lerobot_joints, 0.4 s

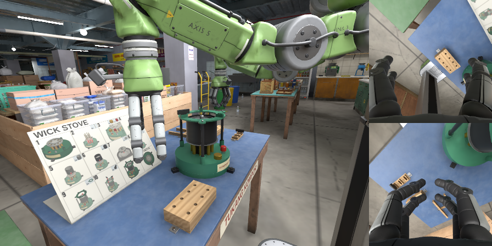R joints 1 -13 62 64 120 148 66, 488 -200 1001, -1 1 -100, 60 80 0, 17, tips 19 -17 147, 18 17 146, -18 17 146, -18 -17 146. L joints 42 -19 86 46 120 148 -150, 385 471 1057, 0 0 -100, 68 -74 0, 126, tips 18 83 141, 18 -82 142, -18 -82 142, -18 83 142. Torso joints 831. Base. Camera 142 726 1186, 51 -82 -28, -85 -52 -4
{"right_j1.pos": 0.7, "right_j2.pos": -13.1, "right_j3.pos": 61.8, "right_j4.pos": 63.9, "right_j5.pos": 120.0, "right_j6.pos": 148.3, "right_j7.pos": 66.2, "right_grip.pos": 14, "right_thumb_x.pos": 18.6, "right_thumb_y.pos": -16.8, "right_thumb_z.pos": 146.5, "right_index_x.pos": 18.4, "right_index_y.pos": 16.6, "right_index_z.pos": 146.2, "right_middle_x.pos": -18.4, "right_middle_y.pos": 16.7, "right_middle_z.pos": 146.2, "right_ring_x.pos": -18.4, "right_ring_y.pos": -16.9, "right_ring_z.pos": 146.3, "left_j1.pos": 42.2, "left_j2.pos": -19.4, "left_j3.pos": 86.2, "left_j4.pos": 45.9, "left_j5.pos": 119.8, "left_j6.pos": 148.3, "left_j7.pos": -149.8, "left_grip.pos": 100, "left_thumb_x.pos": 18.1, "left_thumb_y.pos": 82.7, "left_thumb_z.pos": 141.4, "left_index_x.pos": 18.4, "left_index_y.pos": -82.3, "left_index_z.pos": 141.7, "left_middle_x.pos": -18.4, "left_middle_y.pos": -82.3, "left_middle_z.pos": 141.9, "left_ring_x.pos": -18.4, "left_ring_y.pos": 82.8, "left_ring_z.pos": 141.6, "t1.pos": 830.5, "forward.pos": 0.0, "left.pos": 0.0, "turn_left.pos": 0.0}

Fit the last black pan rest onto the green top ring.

{"right_j1.pos": 14.9, "right_j2.pos": -14.3, "right_j3.pos": 53.5, "right_j4.pos": 65.7, "right_j5.pos": 131.0, "right_j6.pos": 132.6, "right_j7.pos": 48.3, "right_grip.pos": 14, "right_thumb_x.pos": 18.7, "right_thumb_y.pos": -16.9, "right_thumb_z.pos": 146.5, "right_index_x.pos": 18.4, "right_index_y.pos": 16.5, "right_index_z.pos": 146.2, "right_middle_x.pos": -18.4, "right_middle_y.pos": 16.5, "right_middle_z.pos": 146.2, "right_ring_x.pos": -18.4, "right_ring_y.pos": -16.8, "right_ring_z.pos": 146.3, "left_j1.pos": 42.1, "left_j2.pos": -19.4, "left_j3.pos": 86.2, "left_j4.pos": 45.9, "left_j5.pos": 119.8, "left_j6.pos": 148.2, "left_j7.pos": -149.8, "left_grip.pos": 100, "left_thumb_x.pos": 18.0, "left_thumb_y.pos": 82.7, "left_thumb_z.pos": 141.5, "left_index_x.pos": 18.4, "left_index_y.pos": -83.1, "left_index_z.pos": 141.7, "left_middle_x.pos": -18.4, "left_middle_y.pos": -82.4, "left_middle_z.pos": 141.9, "left_ring_x.pos": -18.4, "left_ring_y.pos": 82.9, "left_ring_z.pos": 141.5, "t1.pos": 830.5, "forward.pos": 0.1, "left.pos": 0.0, "turn_left.pos": 0.0}
